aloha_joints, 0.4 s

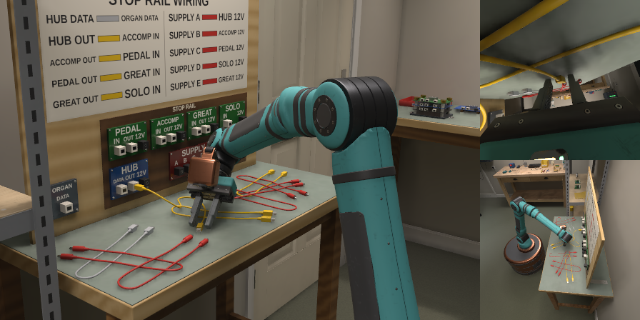R joints 34 15 99 34 104 -139, 625 -229 876, -16 75 -64, -98 -21 0, 31. Base. Camera -80 788 1374, 49 -83 -27, -86 -51 1
[0.585, 0.258, 1.729, 0.591, 1.811, -2.421, 0.28, 0.000, 0.000, 0.000]

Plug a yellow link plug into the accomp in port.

[0.586, 0.259, 1.730, 0.590, 1.811, -2.422, 0.00, 0.000, 0.000, 0.000]
